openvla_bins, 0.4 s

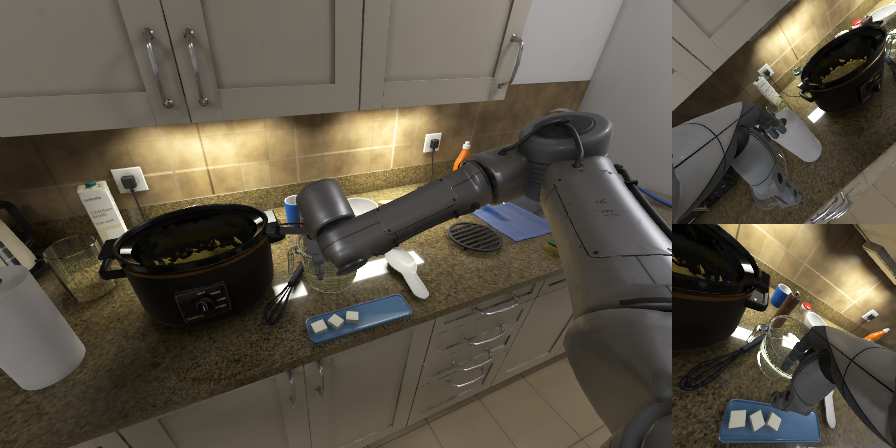R -37 94 649, 0 85 52, -2 -52 85, 22, tips 14 24 134, 16 77 135, 7 47 80, -11 44 71. L -559 111 323, 0 85 53, 20 52 -83, 89, tips 10 1 134, 25 -103 135, 7 -104 135, -11 -104 131. Base. Camera 1497, 0 -85 -53

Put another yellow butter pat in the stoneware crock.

175 177 148 131 141 135 53 128 128 128 128 128 128 128 128 128 128 128 128 128 128 128 128 128 128 218 128 128 128 128 128 128 128 128 128 128 128 128 128 128 128
